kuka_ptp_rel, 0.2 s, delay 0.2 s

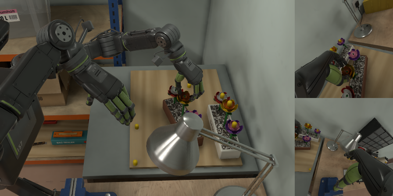R joints 146 20 -95 92 -74 100 -97, 401 -50 396, 0 0 -100, 97 -25 0, 96, tips 15 -12 123, 21 106 124, 4 106 125, -13 107 122, -28 104 102. L joints 85 42 -56 78 74 -85 9, 598 243 188, -5 1 -100, -92 39 5, 34, tips 15 -22 125, 24 -71 126, 7 -71 126, -10 -42 61, -22 -41 55. Torso joints 383. Base. Camera 567 -610 998, -9 71 -70, 99 13 0

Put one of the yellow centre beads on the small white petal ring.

L: PTP_REL {A1 1.30, A2 -0.10, A3 0.45, A4 -1.47, A5 0.52, A6 -1.16, A7 -1.19}
L: GRIP(33.1)
L: SET_middle({middle_x 0.0, middle_y 1.1, middle_z 0.0})
L: SET_ring({ring_x 0.0, ring_y 0.0, ring_z 1.0})
L: SET_little({little_x 0.0, little_y -0.5, little_z 1.4})
